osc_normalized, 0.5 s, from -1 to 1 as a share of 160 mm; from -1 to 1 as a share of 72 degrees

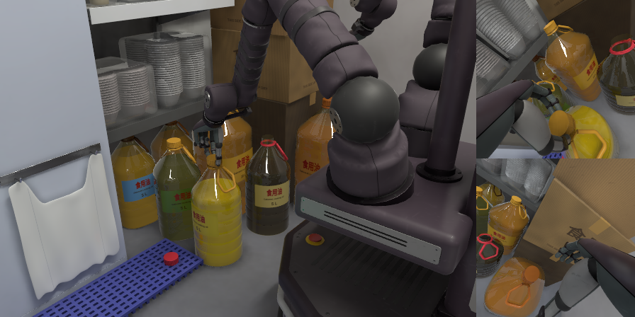R 449 -470 559, 0 0 -100, 99 -17 0, 114, tips 15 -24 137, 21 109 141, 4 109 141, -13 110 136, -28 111 118. L 617 11 358, 0 1 -100, -90 43 1, 41, tips 15 -10 140, 24 -66 140, 6 -66 141, -9 -33 63, -22 -33 57. Camera -244 869 912, 60 -68 -42, -75 -66 -2

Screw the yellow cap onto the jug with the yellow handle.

[-0.001, -0.001, 0.000, 0.000, 0.000, 0.000, -1.00, 0.000, 0.000, 0.000, 0.000, 0.000, 0.000, 0.000, 0.000, 0.000, 0.000, 0.000, 0.000, 0.000, 0.000, 0.000, -0.012, -0.015, -0.004, 0.001, -0.002, -0.434, 0.54, 0.000, 0.000, 0.000, 0.000, 0.000, 0.000, 0.000, 0.000, 0.000, 0.000, -0.010, -0.026, 0.000, -0.011, -0.033]
